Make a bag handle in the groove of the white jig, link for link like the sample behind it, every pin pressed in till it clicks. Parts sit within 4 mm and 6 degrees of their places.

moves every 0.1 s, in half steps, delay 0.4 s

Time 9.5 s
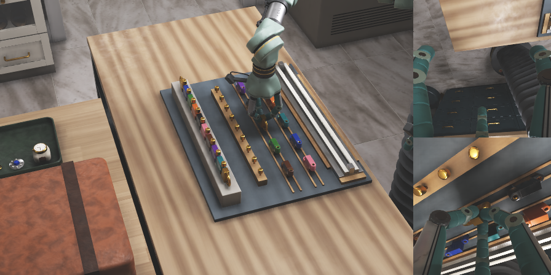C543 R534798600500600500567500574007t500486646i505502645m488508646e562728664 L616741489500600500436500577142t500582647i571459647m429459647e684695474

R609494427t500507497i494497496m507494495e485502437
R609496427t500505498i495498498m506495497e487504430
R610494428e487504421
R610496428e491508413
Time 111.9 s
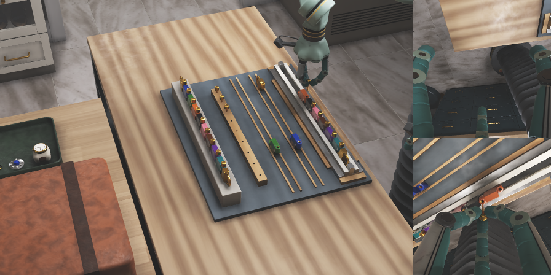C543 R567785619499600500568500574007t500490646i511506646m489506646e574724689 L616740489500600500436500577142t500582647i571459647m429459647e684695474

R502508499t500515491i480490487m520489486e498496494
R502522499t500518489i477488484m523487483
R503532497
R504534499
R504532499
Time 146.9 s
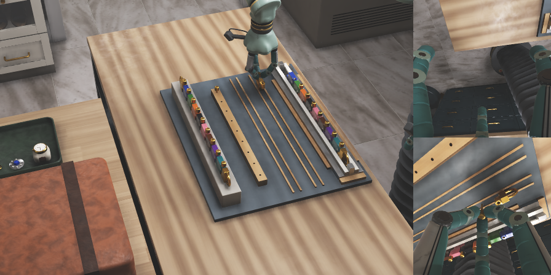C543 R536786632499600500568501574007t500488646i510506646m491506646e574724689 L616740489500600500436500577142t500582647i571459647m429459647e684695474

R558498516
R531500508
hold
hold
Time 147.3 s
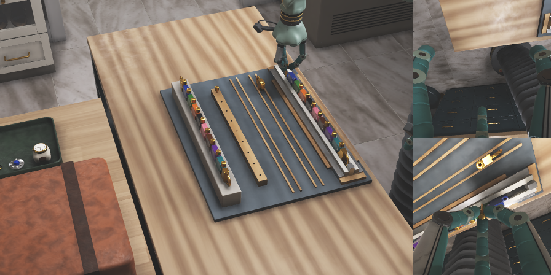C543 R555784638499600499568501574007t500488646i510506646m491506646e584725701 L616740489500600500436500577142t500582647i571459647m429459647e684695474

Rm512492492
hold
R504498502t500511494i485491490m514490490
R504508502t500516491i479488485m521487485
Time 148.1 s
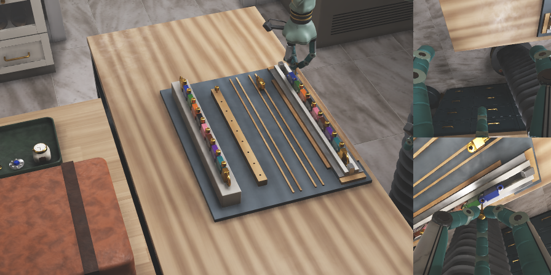C543 R560785639500600500568500574007t500488646i510505646m491505646e588726705 L616741489500600500436500577142t500582647i571459647m429459647e684695474

R503526500
R503516500
R503508500t500513493i484490489m517490489
Rt500504498i494496497m506496497
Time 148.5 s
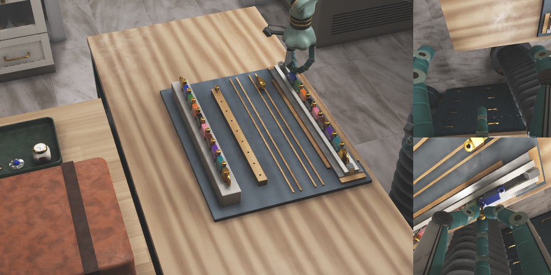C543 R561790640500600500568500574006t500488646i509505646m491505646e588726705 L616741489500600500436500577142t500582647i571459647m429459647e684695474

Rt500499500i501500500m499500500
Rt500498500i501501500m498501500
Rt500497500i502502500m497502500
Ri502502500
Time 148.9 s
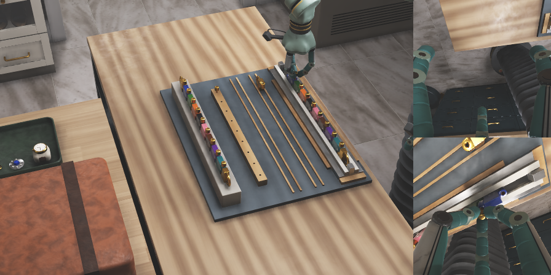C543 R561793640500600500568500574007t500488646i510505646m491505646e588726705 L616740489500600500436500577142t500582647i571459647m429459647e684695474

hold
Ri502501500m498501500
R504492499t500499500i502501500m498501500
R503476500m498501500
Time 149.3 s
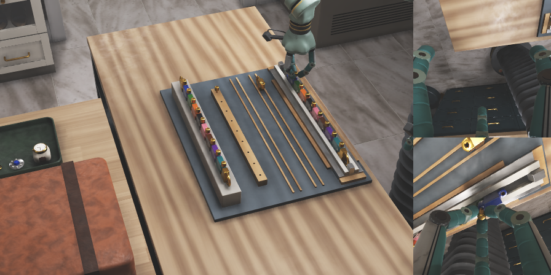C543 R561793640500600500568500574013t500485646i512507646m488507646e588726705 L616741489500600500436500577142t500582647i571459647m429459647e684695474

R502460499t500498501i502501501
R502464499
R503478500m499501500
hold
R503496500t500504500i496498500m503498501
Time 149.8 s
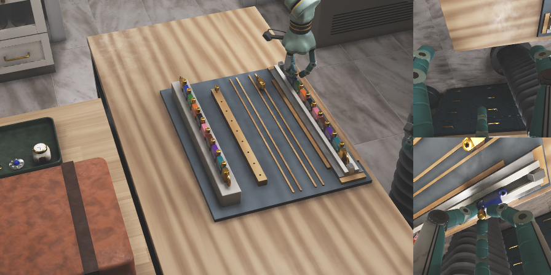C543 R561792640500600500568500574017t500483646i514508646m486508646e588726705 L616741489500600500436500577142t500582647i571459647m429459647e684695474

Rt500505500i495497500
Rt500505500m504498500
Rt500505500i495497500m505497500
Rt500505500i495497500m505497500
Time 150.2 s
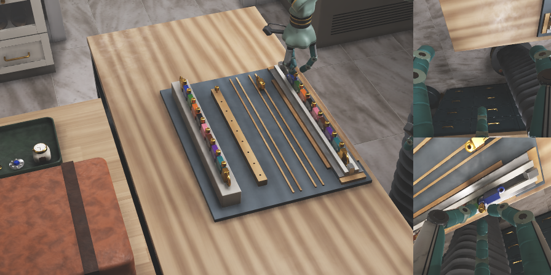C543 R560788640500600500568500574020t500482647i515509647m485509646e588726705 L616741489500600500436500577142t500582647i571459647m429459647e684695474

Rt500505500i495497500m505497500
Rt500505500i495497500m506497500
Rt500502499i497498498m504498498
R503500500t500509495i488493493m512493493
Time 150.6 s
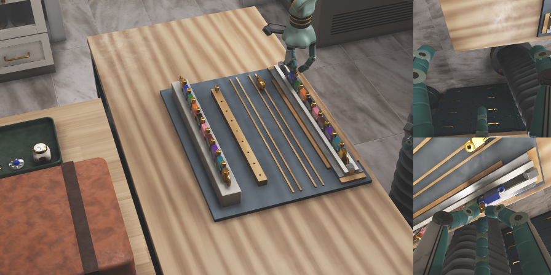C543 R560788640500600500568500574009t500488647i510506647m489506647e588726705 L616741489500600500436500577142t500582647i571459647m429459647e684695474

R503512500t500505497i493496496m507496496
R503528500t500505498
R503538500m506497497
R503540503t500507497i491495495m509495495
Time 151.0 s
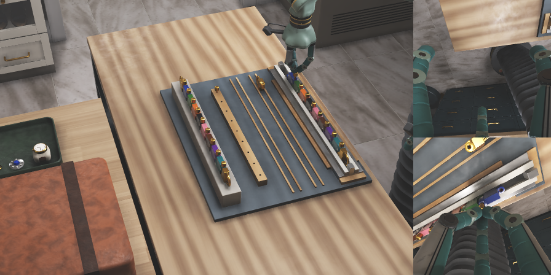C543 R560788640500600500568500574000t500492647i507504648m493504648e588726705 L616741489500600500436500577142t500582647i571459647m429459647e684695474

R503536503
hold
hold
hold
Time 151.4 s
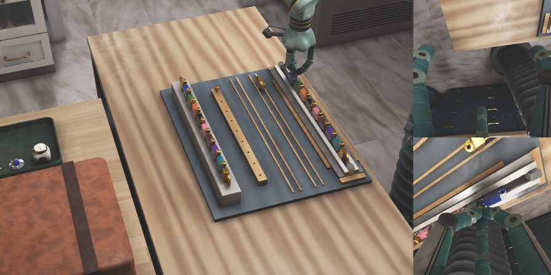C543 R560791639500600499568501574000t500493647i506504647m494503647e588726705 L616740489500600500436500577142t500582647i571459647m429459647e684695474

R503474503
R497440503502502499500
R473446505500514500500t500501498i497498497m503498497
R448478508500528500500t500491500i507504499m493504499
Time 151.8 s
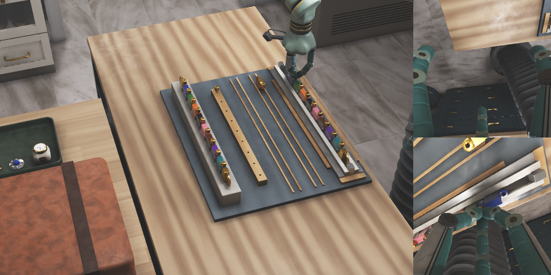C543 R560793639499600499568501574000t500493647i506504647m494504647e588726705 L617740489500600500436500577142t500582647i571459647m429459647e684695474

R428516509500540500500t500485500i513508500m487508500
R422532507500544500500t500486500i513508500m487508500
R424536507500544500500i509505501
R431532506500544500500t500497500
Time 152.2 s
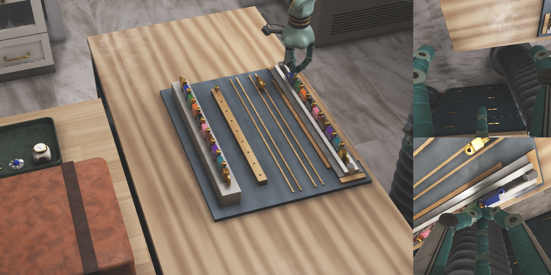C543 R559787640500600500569500572000t500493647i506504647m494504647e588726705 L616741489500600500436500577142t500582647i571459647m429459647e684695474

R447526506501544502500
R463518506501542502500
R481508503501528502500
hold
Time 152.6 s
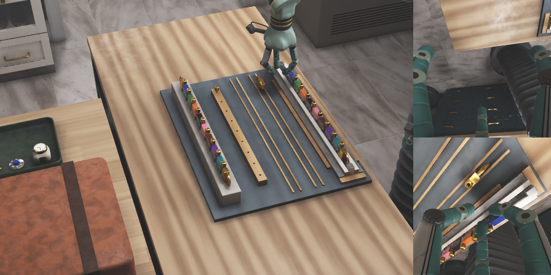C543 R546791641501600500584500553028t500478646i518511646m481511646e584726701 L616740489500600500436500577142t500582647i571459647m429459647e684695474

hold
hold
hold
R501510502
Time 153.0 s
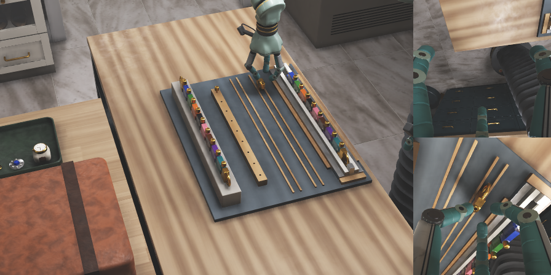C543 R538796642501600500595499532031t500477647i520511647m480512646e581727698 L616741489500600500436500577142t500582647i571459647m429459647e684695474

R500524503
R500534503
R501534502
R503524500
R503514500
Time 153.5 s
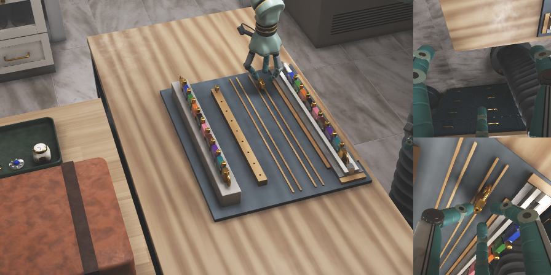C543 R537796642500600500595500530031t500477647i520511647m480512646e581727698 L616740489500600500436500577142t500582647i571459647m429459647e684695474

R503504500
R503500500
hold
Rt500504500i496498500m503498500
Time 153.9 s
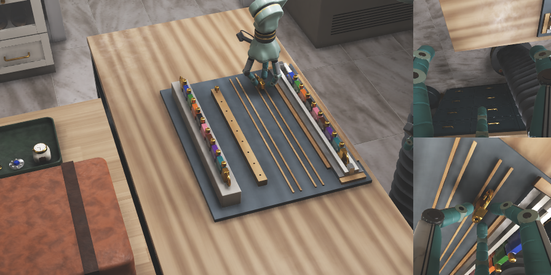C543 R537802643500600500595499531031t500477647i520511647m480512646e580728697 L616741489500600500436500577142t500582647i571459647m429459647e684695474

Rt500505500i495497500
Rt500505500i495497500m504498500
Rt500505500i495497500m504498500
Rt500505500i495497499m504498500
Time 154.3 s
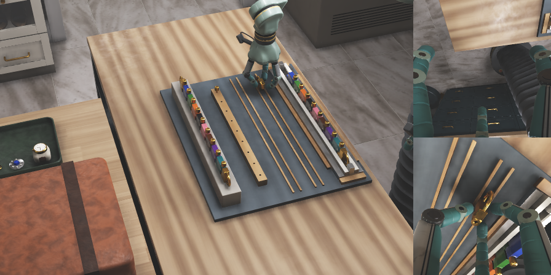C543 R537803643500600500595500530031t500477647i520511647m480512646e580728697 L616741489500600500436500577142t500582647i571459647m429459647e684695474

Rt500499500i499500499m504498500
Rt500503498i495497497m503498498
Rt500507496i491494495m506496496
R503494500t500511495i489492494m508495495
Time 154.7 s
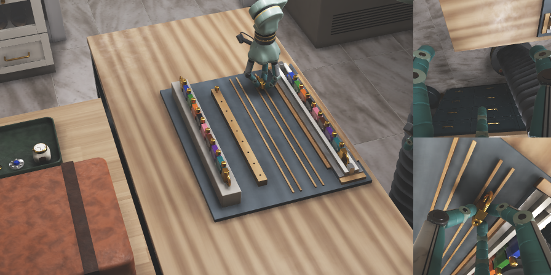C543 R537803643500600500595500530020t500482647i515509647m484510647e580728697 L616741489500600500436500577142t500582647i571459647m429459647e684695474

R503480500m506495497
R507462502i492491495m504496498
R523444512i496492496m502495498
R547436523t500509496i497491497
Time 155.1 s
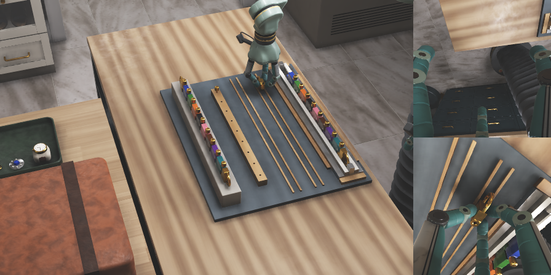C543 R537803643500600500595500531016t500483646i512509646m488508645e580728697 L616741489500600500436500577142t500582647i571459647m429459647e684695474

R578446541
R598466552m501495499
R596488552500502500500
R575504541
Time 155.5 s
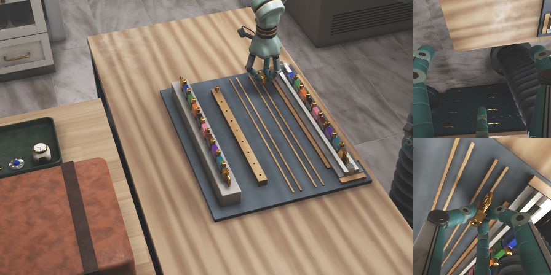C543 R539797644500600500595500530013t500483646i509508645m489508644e581727698 L616741489500600500436500577142t500582647i571459647m429459647e684695474

R544508523
R521504509t500510496i498491497m500494499
hold
hold
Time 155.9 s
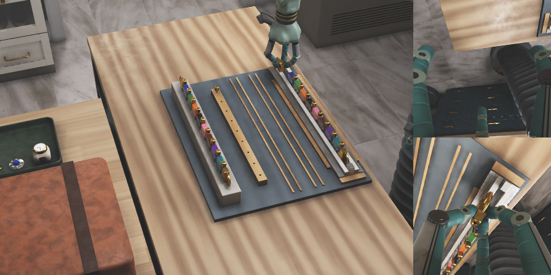C543 R553792652499600500595500530013t500482646i510507645m490508644e592725709 L616740489500600500436500577142t500582647i571459647m429459647e684695474

hold
R504496502t500511495i498491497m499495499
hold
R504500502m498494499
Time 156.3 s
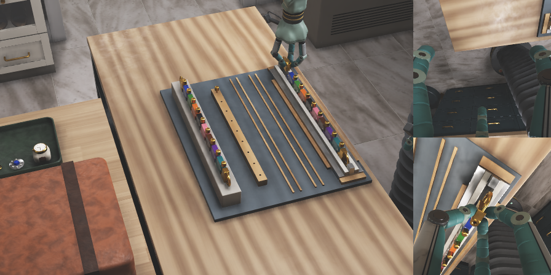C543 R557793654500600500595500530013t500482647i510507645m489507645e597725712 L616741489500600500436500577142t500582647i571459647m429459647e684695474

R504512502498500507500
R507524502496502514500
R508530501t500510496i492495496m505497497
R509528498
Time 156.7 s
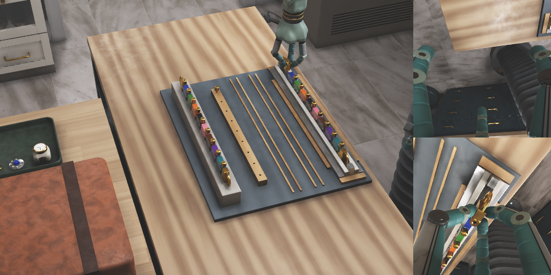C543 R557793654500600500595500530013t500482647i510507645m489507645e597725712 L616740489500600500436500577142t500582647i571459647m429459647e684695474

R506518495500500503500
R505512496t500507497i497495497m503497498
Rt500502499i500498499m500498499
Rt500499500i502500500m499500500
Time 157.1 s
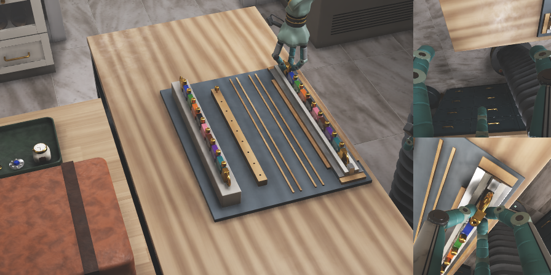C543 R557798654494600498596506529012t500482647i508507645m490507644e599725713 L616741489500600500436500577142t500582647i571459647m429459647e684695474

Rt500498500i503501501m497501501
Rt500497500i504501501m496501501
R503498500m497501500
Ri502501500m499500500
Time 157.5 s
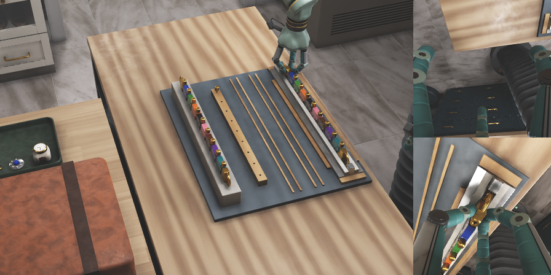C543 R558800654494600499595506529012t500481647i507508644m490508644e598725713 L616741489500600500436500577142t500582647i571459647m429459647e684695474

Rt500501499i504502500m499500500
R503494500t500500499i506502501m497501502
R503474500i506501501m496502502e500504503
R503452500500498500500t500501500i503499501m497501502e503504503
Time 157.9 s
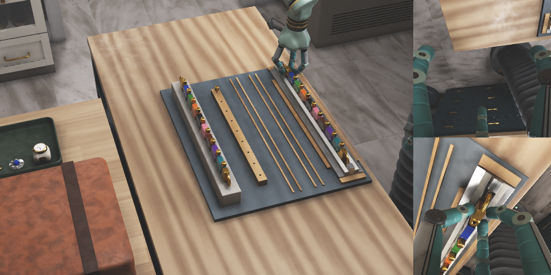C543 R558800654494600499595506529018t500478647i511509645m487509644e598725713 L616740489500600500436500577142t500582647i571459647m429459647e684695474

R497428497500490500500t500504499i497497499m502498499e500502500
R485418492502480499500t500502500i500499500m500499500
R453432482500474497500t500501500i498499499m503498499
R423458472502472496500t500504499i495497498m506496498
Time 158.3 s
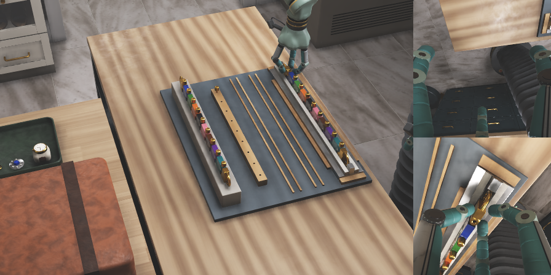C543 R558798654494600499595506529024t500478646i516510646m484510646e598725713 L616741489500600500436500577142t500582647i571459647m429459647e684695474

R399486463502470496500t500501500i499500500m501500500
R391504460503470497500t500503499i496498499m503498499
R387512458502470499500t500498501i504502502m496502502
R388514459502470499500
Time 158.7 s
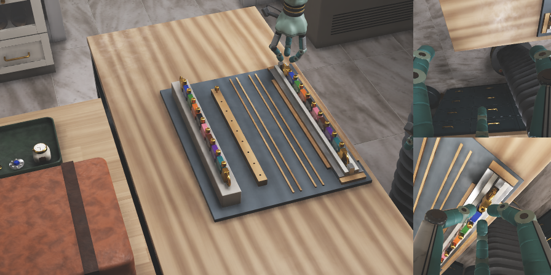C543 R553786652495600498592505539019t500481646i515508645m486508646e597725712 L616740489500600500436500577142t500582647i571459647m429459647e684695474

R391514460502470499500
R391514460502470499500
R394518460502470499500m499501500
R399520463502472499500
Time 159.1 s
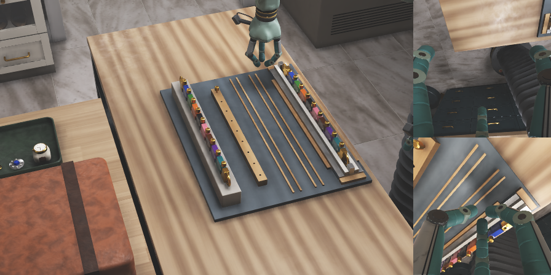C543 R534787645498600499583503555016t500483646i514508645m487508646e584726701 L616741489500600500436500577142t500582647i571459647m429459647e684695474

R420520472503480500500
R443518480
R470510489
hold
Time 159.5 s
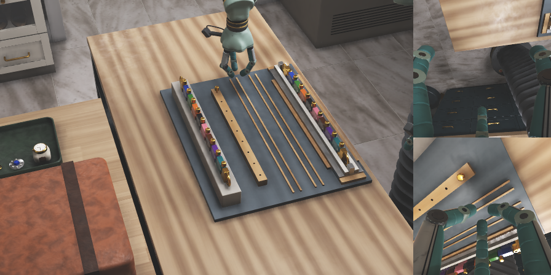C543 R515791638500600499572501569021t500481646i516509646m484509647e572728685 L616740489500600500436500577142t500582647i571459647m429459647e684695474

hold
hold
hold
hold
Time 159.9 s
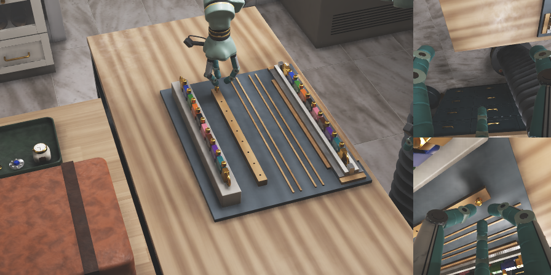C543 R505794635501600500567500574021t500481646i516509646m484509647e565729673 L616741489500600500436500577142t500582647i571459647m429459647e684695474

R497508497
R492520494
R492530494
R495532497
R499524498
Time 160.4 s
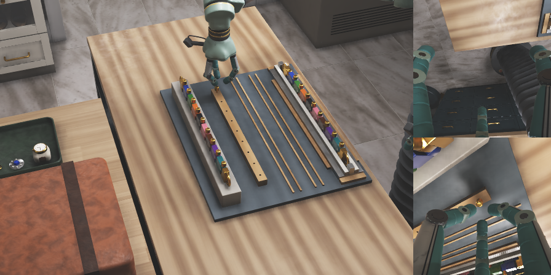C543 R505794635500600500568500574021t500481646i516509646m484509647e565730672 L616740489500600500436500577142t500582647i571459647m429459647e684695474

R503514500
hold
hold
hold
